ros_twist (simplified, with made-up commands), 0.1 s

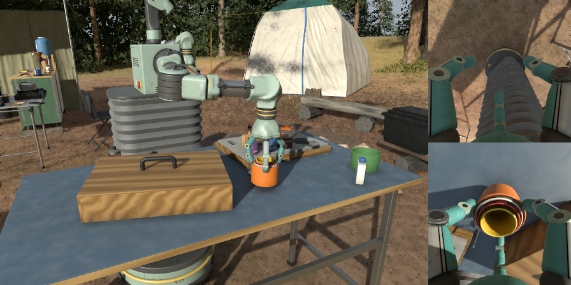R 208 -665 88, 1 0 -100, -100 2 -1, 81, tips 0 -49 146, 42 24 146, -42 24 146. L 303 384 241, 0 1 -100, 96 -28 0, 85, tips 0 51 147, 44 -26 146, -44 -25 147. Base. Camera -294 -1436 462, 37 87 -32, 92 -39 -2

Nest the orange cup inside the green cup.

right_twist: {linear: {x: 0.003, y: 0.001, z: 0.010}, angular: {x: 0.00, y: 0.00, z: 0.00}}
right_gripper: {position: 0.066}
right_thumb: {thumb_x: 0.000, thumb_y: 0.000, thumb_z: 0.000}
right_index: {index_x: 0.000, index_y: 0.000, index_z: 0.000}
right_middle: {middle_x: 0.000, middle_y: 0.000, middle_z: 0.000}
left_twist: {linear: {x: 0.000, y: 0.000, z: 0.000}, angular: {x: 0.00, y: 0.00, z: 0.00}}
left_gripper: {position: 0.086}
left_thumb: {thumb_x: 0.000, thumb_y: 0.000, thumb_z: 0.000}
left_index: {index_x: 0.000, index_y: 0.000, index_z: 0.000}
left_middle: {middle_x: 0.000, middle_y: 0.000, middle_z: 0.000}
cmd_vel: {linear: {x: 0.000, y: 0.000}, angular: {z: 0.00}}
